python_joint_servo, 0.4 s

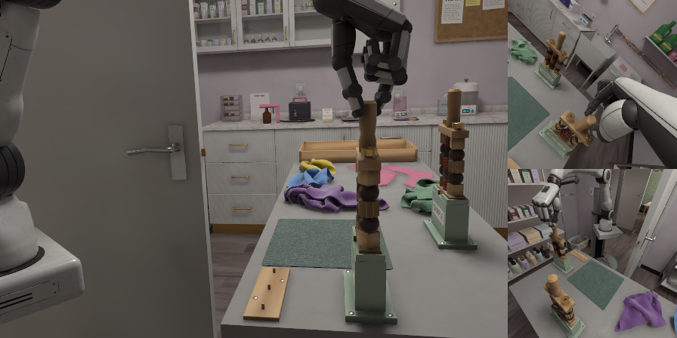R joints 50 19 74 -8 61 -30, 533 -503 1140, -1 0 -100, 77 -64 0, 3, tips 7 49 176, 33 83 178, 9 63 99, -14 59 88, -31 58 79. Torso joints 465. Base. Camera -71 -904 1187, 65 74 -20, 74 -67 -5
arm.servo_j([0.881, 0.324, 1.283, -0.146, 1.058, -0.521])
arm.gripper.move(0.003)
arm.move_thumb(0.007, 0.049, 0.176)
arm.move_index(0.033, 0.083, 0.178)
arm.move_middle(0.009, 0.063, 0.099)
arm.move_ring(-0.014, 0.059, 0.088)
arm.move_little(-0.031, 0.058, 0.079)
torso.move(0.465)
base.move(0.000, 0.000, 0.000)

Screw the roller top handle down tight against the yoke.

arm.servo_j([0.881, 0.322, 1.287, -0.148, 1.056, -0.520])
arm.gripper.move(0.000)
arm.move_thumb(0.022, 0.057, 0.173)
arm.move_index(0.023, 0.077, 0.175)
arm.move_middle(0.009, 0.063, 0.098)
arm.move_little(-0.031, 0.058, 0.078)
